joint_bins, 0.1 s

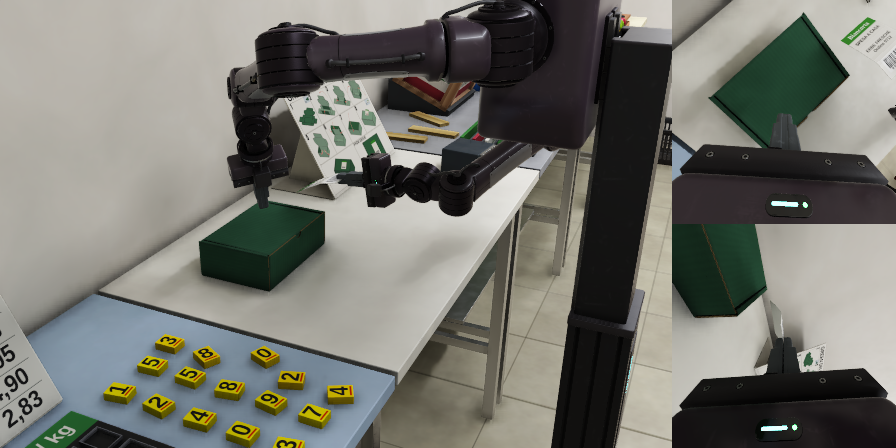R joints 2 26 -65 97 71 -18 -71, 495 -145 153, 97 -18 -18, 17 -2 98, 0. L joints 87 30 -109 80 -49 7 96, 573 76 166, 13 -34 -93, -73 -67 14, 0. Torso joints 914. Base. Camera -213 1346 783, 40 -82 -41, -90 -44 0

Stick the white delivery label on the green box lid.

133 113 127 116 128 129 123 0 128 128 128 128 128 128 128 3 128 128 128 128
